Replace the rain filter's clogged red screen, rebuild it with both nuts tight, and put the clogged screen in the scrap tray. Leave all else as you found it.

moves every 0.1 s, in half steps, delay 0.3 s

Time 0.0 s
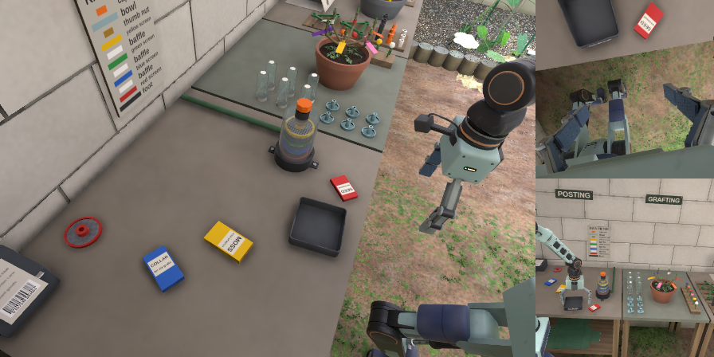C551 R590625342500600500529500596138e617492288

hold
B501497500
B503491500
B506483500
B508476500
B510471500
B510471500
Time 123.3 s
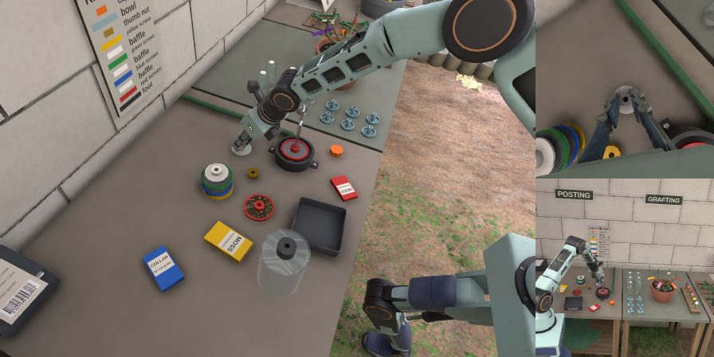C551 R492657410464587532567500574023e572537349

R500412500
R504410501
R511414497
R539422494500504500500
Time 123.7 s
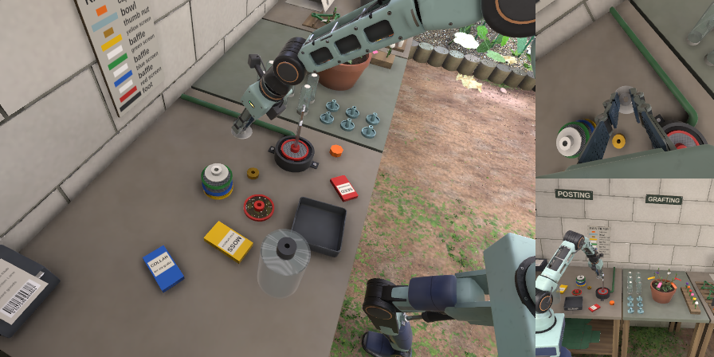C551 R492638410464587532567500574023e578528346

R569434490500508500500
R595440486500510500500
R604448482499510498500
R604454482499510498500
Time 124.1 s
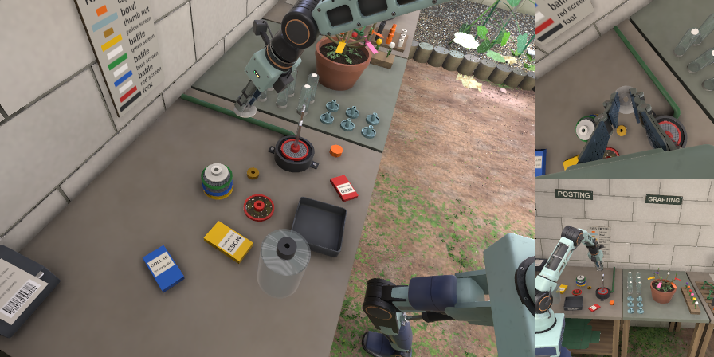C551 R496620409464587533568500573023e586518342

R597460485498510499500
R577482490498510499500
R553506494
R524520496499504498500
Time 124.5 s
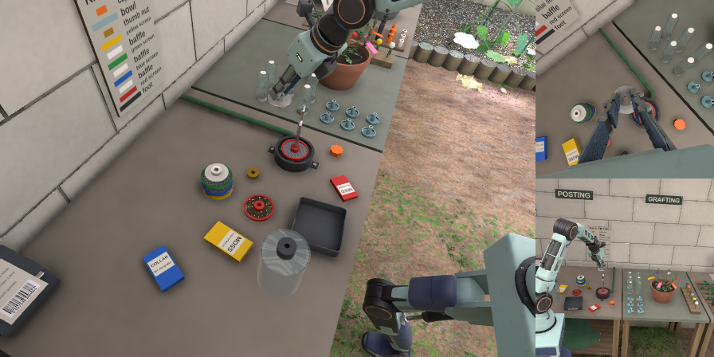C551 R518608406467587536573500568023e600503332

R507520498
R500514500
hold
hold
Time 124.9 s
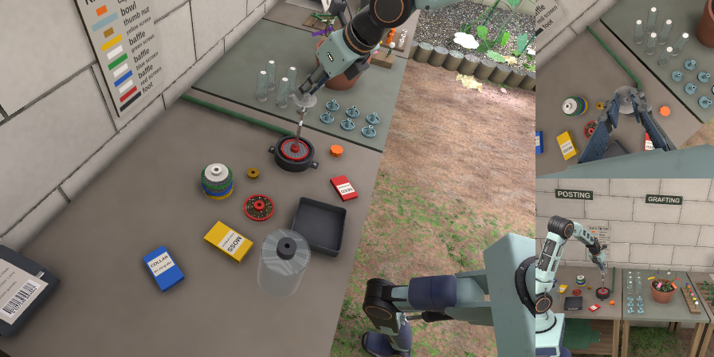C551 R530607404469588537576500565023e607499327

R500500500
hold
R500504500
R502508501
R502512501
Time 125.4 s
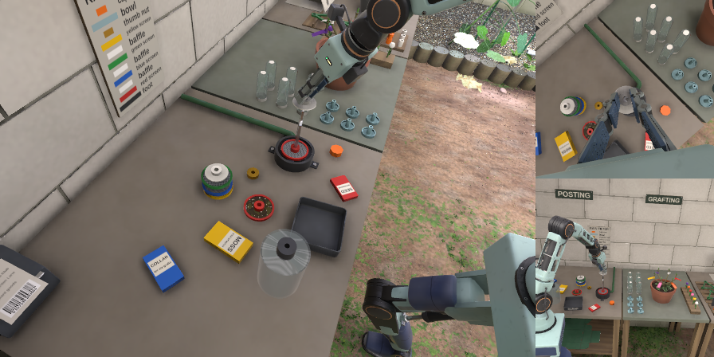C551 R530609404469588537577500564023e606500328

R500510500
R500510500
R500510500
R500510500
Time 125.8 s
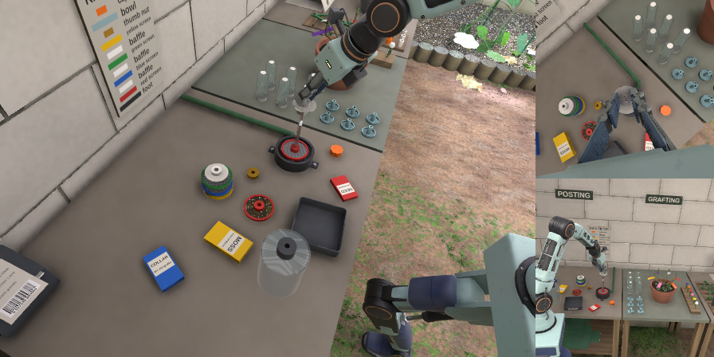C551 R530611404469588537577500564023e605500328

R500512500
R500512500
R500510500
R500508500
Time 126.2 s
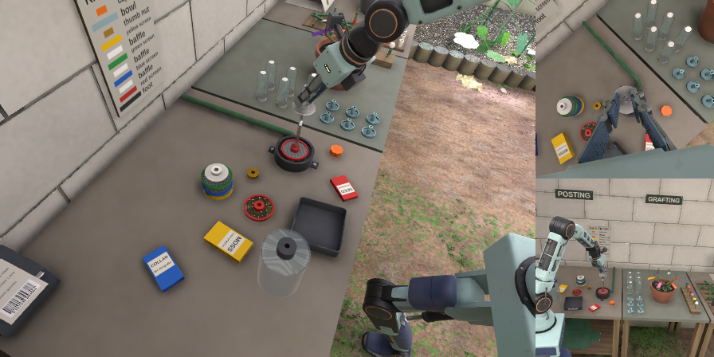C551 R530613404469588537577500564023e605501329

R500510500
R500512500
R500510500
R500510500
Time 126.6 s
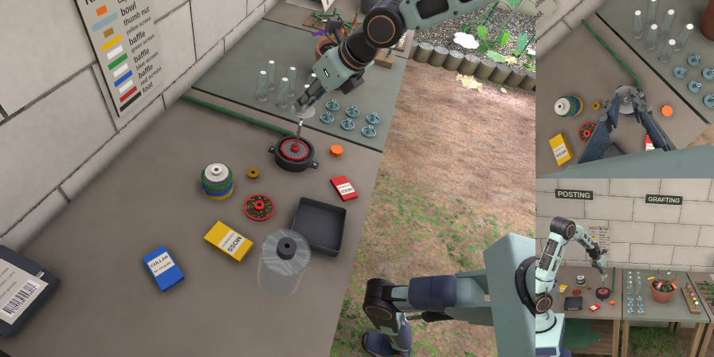C551 R530615404469588537577500564023e604501330

R500510500
R500512500
R500510500
R500510500
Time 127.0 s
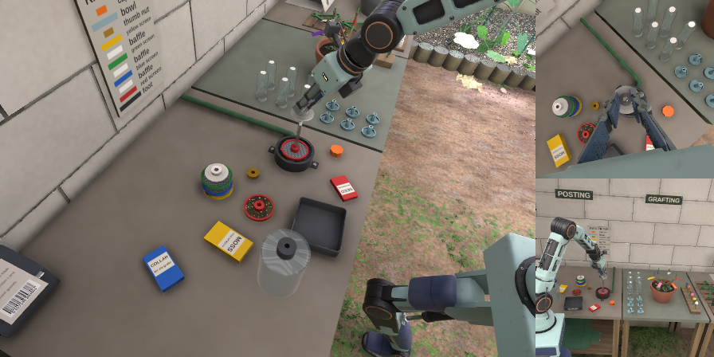C551 R530617404469588537577500564023e603502331

R501510498
R501510498
R500510500
R499510502
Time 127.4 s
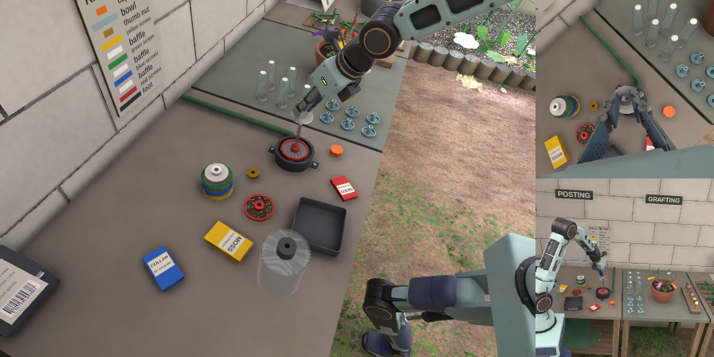C551 R530620404469588537577500564023e602503331

R499510502
R500510500
R501510498
R500510500
